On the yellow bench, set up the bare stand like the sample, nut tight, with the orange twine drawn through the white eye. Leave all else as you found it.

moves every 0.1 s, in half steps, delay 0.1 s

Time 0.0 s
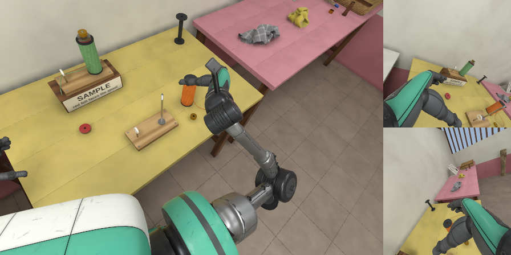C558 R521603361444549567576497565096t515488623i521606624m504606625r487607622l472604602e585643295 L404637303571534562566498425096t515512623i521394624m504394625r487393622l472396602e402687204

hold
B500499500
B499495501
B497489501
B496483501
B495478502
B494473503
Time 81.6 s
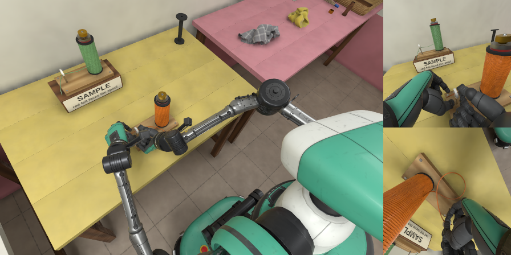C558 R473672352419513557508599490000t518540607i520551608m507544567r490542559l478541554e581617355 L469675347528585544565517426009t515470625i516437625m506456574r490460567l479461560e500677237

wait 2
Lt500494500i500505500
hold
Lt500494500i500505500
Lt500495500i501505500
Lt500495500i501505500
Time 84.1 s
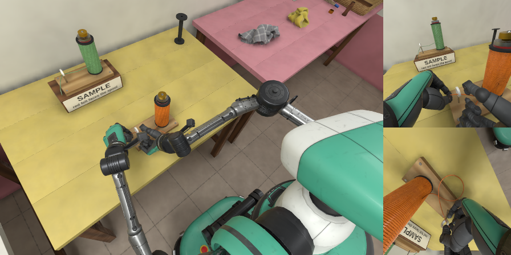C558 R477671350419512557509599491009t518530606i518564607m507543573r491540564l478541557e584622359 L466676345528585544565517426000t515458624i517449625m506455563r490459557l478459551e499676236

R569474470532476487500l501499502 L441504438498498508500
R557472478539472482500 L442510435499498513500r500499499
R545472485541470483500 L445518436498498515500
R539472487543468482500 L446524435499496517500
R537472488545468481500 L449526435498496520500r500499500
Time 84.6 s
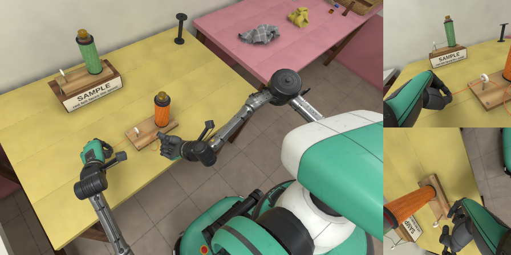C558 R493664342409509541519596521010t518529606i518565607m506543574r491540566l479540559e591612364 L450678328521588544564522426000t515458624i517449625m506455563r490457556l478458551e499674225

R537472488545468481500 L449526435497496521500
R537472488543468482500 L449526435497496521500
R537472488543470482500 L449526435498496520500
R535472487539472482500 L453526437498496520500
R530476488534474486500 L457524444497496518500
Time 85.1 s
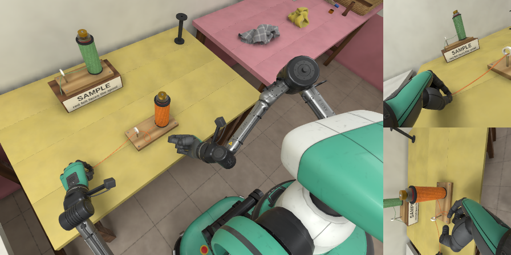C558 R503657337403514517522575562010t518529606i518565607m506543574r491540566l479540559e595599364 L435685311503590543562532428000t515458624i517449625m506455563r490457556l478458551e503673214

R522482493524482489500 L470516460499498513500
R511492498511492495500 L486508483
hold
R498500501500500500500
Lt501489496i502511496
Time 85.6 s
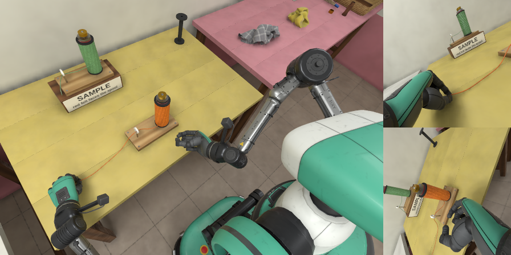C558 R507654335402520507518561577010t518529606i518565607m506543574r491540566l479540559e598592363 L428689303494590543560538429000t515458624i517449625m506455563r490457556l478458551e506673211

L500500500t502491497i502510497
Lt502489497i502511496
Lt502489496
Li502512495
Lt502488496
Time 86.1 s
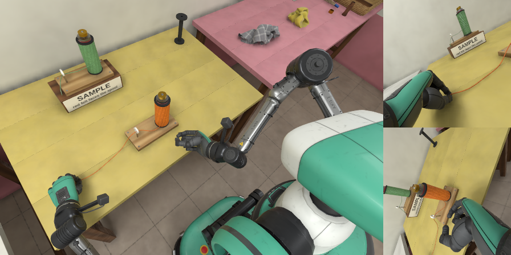C558 R507654335402520507518561577010t518529606i518565607m506543574r491540566l479540559e598592363 L428689303494590542560538429000t515458624i517448626m506455563r490457556l478458551e506673211

hold
Lt501490497i501511496
Lt501498498i500503498m500501503r500502502l501501502
L500498500t500512500i498490500m500502507r500504505l501501503
L500496500t501518500i498480500m500501507r500502508l500501505
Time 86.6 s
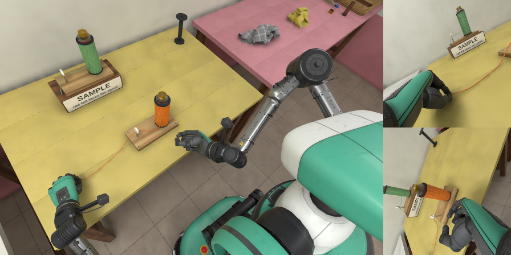C558 R507654335402520507518561577010t518529606i518565607m506543574r491540566l479540559e598592363 L428689303494590542560538429000t514457624i517448626m506456563r490457556l478458551e506673211

L502486499t501520501i498481500m500500505r500501507l500501504
L504462495499498503500t500518501i499489500m500500502
L507434488500494507500i500498500m500500502r500500502l500500502
L519418474501490513500t500501500m500500502r500500501l500500502e515502483
L529414460501484521500t500497500i500501500m500500502r500500501
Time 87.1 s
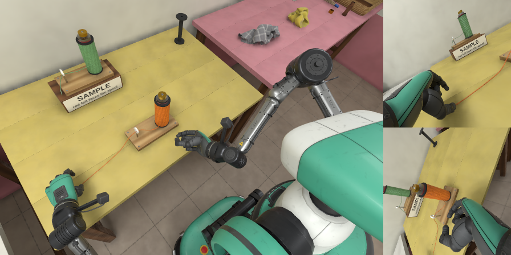C558 R507654335402520507518561577010t518529606i518565607m506543574r491540566l479540559e598592363 L429681302491590542560539430022t515480624i515429625m506457571r490460565l478460557e505672209

L535418451503480527500t500496500m500500502
L534422450502478529500l500501501
L531434452502480525500
L524448463500484519500
L513472480l501500501
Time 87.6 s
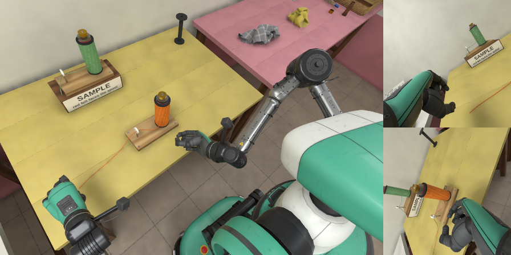C558 R507654335402520507518561577010t518529606i518565607m506543574r491540566l479540559e598592363 L436660290464584541560554442018t515477624i515430625m506457573r490460566l478461559e517676204

L504492495499498503500
L500500500
hold
hold
hold
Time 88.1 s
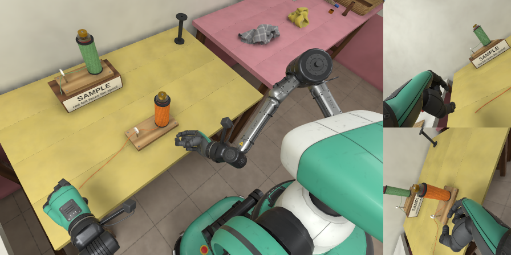C558 R507654335402520507518561577010t518529606i518565607m506543574r491540566l479540559e598592363 L437656287459582539560557444018t515477624i515430625m506457574r490460566l479461560e519677203

hold
hold
hold
hold
hold
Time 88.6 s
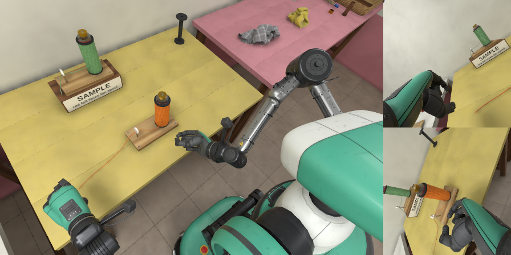C558 R507654335402520507518561577010t518529606i518565607m506543574r491540566l479540559e598592363 L437656287459582539560557444018t515477624i515430625m506457574r490460566l479461560e519677203

done
